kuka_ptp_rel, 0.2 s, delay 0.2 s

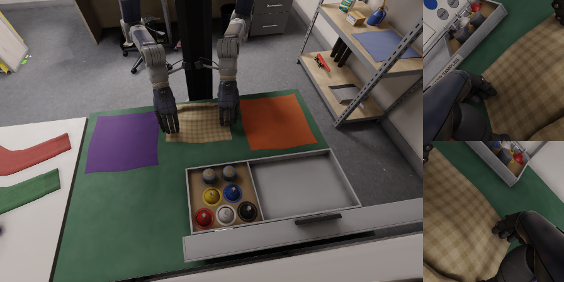R joints -41 -15 23 111 -3 -60 13, 396 -141 16, 2 -2 -100, 99 13 2, 78, tips 14 3 125, 21 95 125, 4 96 125, -13 97 122, -28 97 106. L joints 27 -11 -51 106 -19 -62 15, 398 55 16, 2 2 -100, -99 16 -2, 64, tips 14 -11 126, 21 -89 126, 4 -92 125, -12 -92 121, -28 -93 108. Torso joints 597. Base. Camera 904 -60 638, -53 7 -84, 14 99 -1

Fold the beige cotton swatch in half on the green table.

R: PTP_REL {A1 0.13, A2 -2.15, A3 -1.49, A4 1.33, A5 -0.87, A6 0.56, A7 1.86}
R: GRIP(88.0)
R: SET_thumb({thumb_x 0.8, thumb_y -2.6, thumb_z -1.0})
L: PTP_REL {A1 -0.73, A2 -2.57, A3 1.30, A4 1.26, A5 -1.03, A6 0.97, A7 -0.95}
L: GRIP(91.4)
L: SET_thumb({thumb_x 0.8, thumb_y 4.3, thumb_z -0.9})
